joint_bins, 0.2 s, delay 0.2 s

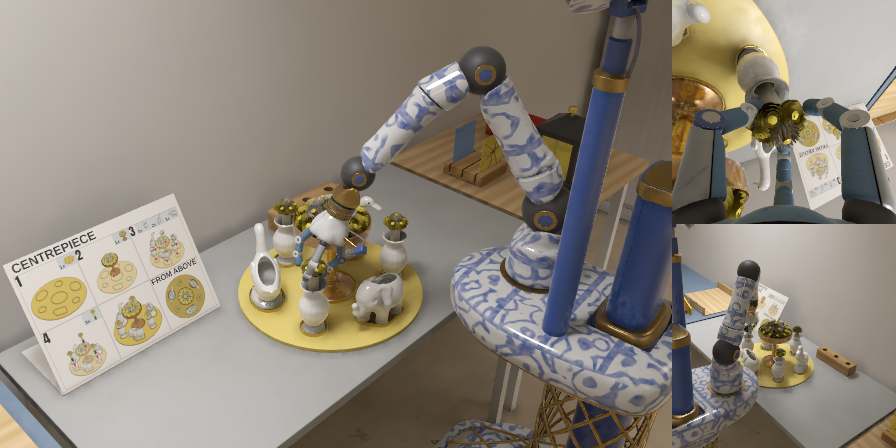R joints -20 26 22 115 -4 17 -17, 440 342 183, 23 35 -91, 47 78 42, 49, tips 0 -32 146, 29 16 147, -28 16 146. Torso joints 580. Base. Camera -444 1310 1130, 54 -65 -53, -76 -65 1

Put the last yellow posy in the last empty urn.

128 128 128 128 128 128 128 88 128 127 129 131 129 129 125 129 128 128 128 128 128
